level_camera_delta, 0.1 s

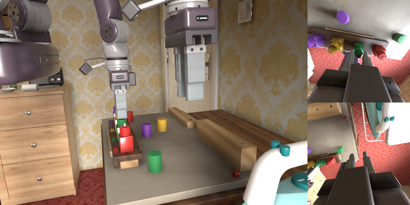R 58 64 360, 2 100 -1, 26 -1 -97, 27. L -101 164 610, 0 100 0, 24 0 -97, 27. Base. Camera 291, -1 22 98, 100 4 0

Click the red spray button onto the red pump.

R524522515500492500499 L500471506500500500500 B500500500
